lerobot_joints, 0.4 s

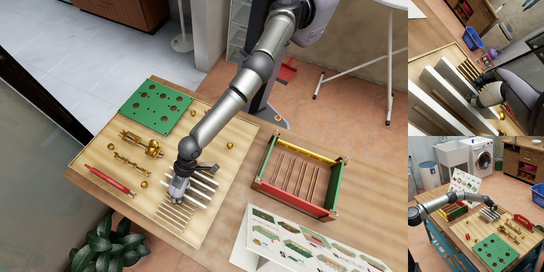R joints 101 55 -47 39 63 -32 -33, 338 -748 50, 0 0 -100, 47 -88 0, 15, tips 13 26 105, 20 53 105, 6 53 105, -9 33 55. Torso joints 748. Base. Camera 521 -757 748, -42 24 -88, 53 85 -3
{"j1.pos": 101.1, "j2.pos": 54.6, "j3.pos": -46.8, "j4.pos": 39.4, "j5.pos": 63.3, "j6.pos": -31.8, "j7.pos": -33.1, "grip.pos": 19, "thumb_x.pos": 12.7, "thumb_y.pos": 25.7, "thumb_z.pos": 104.9, "index_x.pos": 19.5, "index_y.pos": 53.3, "index_z.pos": 105.4, "middle_x.pos": 5.6, "middle_y.pos": 53.2, "middle_z.pos": 105.4, "ring_x.pos": -8.7, "ring_y.pos": 33.3, "ring_z.pos": 55.2, "t1.pos": 747.6, "forward.pos": 0.0, "left.pos": 0.0, "turn_left.pos": 0.0}

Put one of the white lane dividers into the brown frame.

{"j1.pos": 101.1, "j2.pos": 54.6, "j3.pos": -46.8, "j4.pos": 39.4, "j5.pos": 63.3, "j6.pos": -31.9, "j7.pos": -33.1, "grip.pos": 3, "thumb_x.pos": 12.8, "thumb_y.pos": 32.7, "thumb_z.pos": 104.9, "index_x.pos": 19.6, "index_y.pos": 47.4, "index_z.pos": 105.5, "middle_x.pos": 5.6, "middle_y.pos": 46.3, "middle_z.pos": 105.5, "ring_x.pos": -8.7, "ring_y.pos": 33.4, "ring_z.pos": 54.5, "t1.pos": 747.6, "forward.pos": 0.1, "left.pos": 0.0, "turn_left.pos": 0.0}
